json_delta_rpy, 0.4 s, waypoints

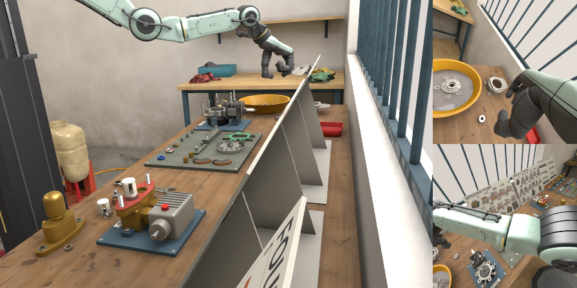R 734 443 163, 2 2 -100, 77 63 2, 20, tips 22 29 129, 23 84 131, 8 52 90, -13 49 79. Base. Camera 936 -872 363, -32 89 -32, 95 31 -7

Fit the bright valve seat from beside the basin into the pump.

{"arm": {"position": {"x": 0.2, "y": -0.2, "z": -97.1}, "thumb": {"thumb_x": 0.1, "thumb_y": -0.4, "thumb_z": 0.7}, "middle": {"middle_x": 0.0, "middle_y": 0.1, "middle_z": -0.7}, "ring": {"ring_x": 0.0, "ring_y": -0.5, "ring_z": -0.8}}}
